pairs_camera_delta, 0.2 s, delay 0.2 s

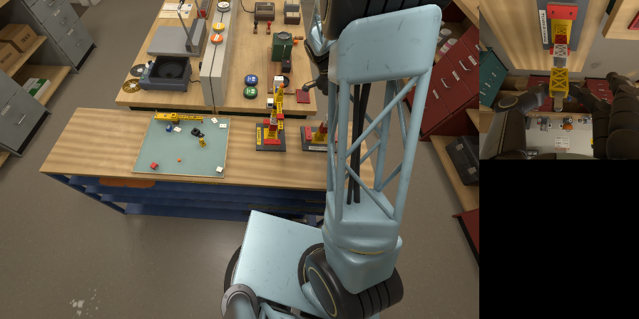R 399 -231 835, 53 45 72, 7 -87 49, 28, tips 0 -28 175, 30 95 176, 0 24 177, -30 94 177. Base. Camera 1701, 0 -49 -87

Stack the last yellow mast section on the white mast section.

position x=-1 y=+16 z=+30 rotation rx=+0.2 ry=-0.1 rz=-0.1 grip=-15 thumb thumb_x=+0 thumb_y=+14 thumb_z=-5 index index_x=+0 index_y=+0 index_z=+0 middle middle_x=+0 middle_y=-21 middle_z=-8 ring ring_x=+0 ring_y=+0 ring_z=+0 | base forward=+0 left=+0 turn_left=+0.0
